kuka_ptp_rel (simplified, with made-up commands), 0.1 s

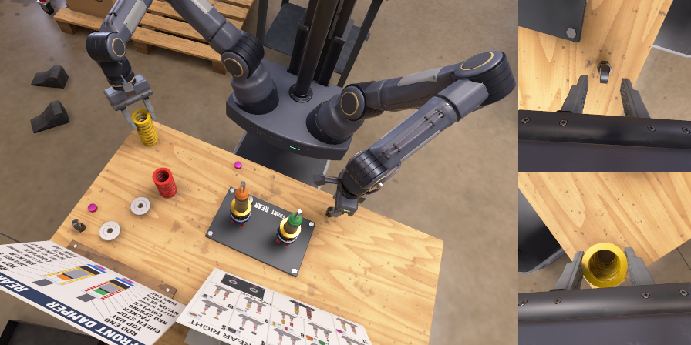R joints 96 41 98 103 -43 75 -53, 387 -374 113, 18 32 -93, 87 -50 0, 51. L joints 46 20 57 116 -42 64 -47, 379 239 74, 0 0 -100, -98 -18 0, 42. Torso joints 374. Base. Camera 799 99 916, -45 -11 -89, -39 92 8

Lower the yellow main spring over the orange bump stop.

R: PTP_REL {A1 -0.15, A2 -1.63, A3 1.41, A4 -0.74, A5 1.71, A6 0.68, A7 1.64}
R: GRIP(41.4)
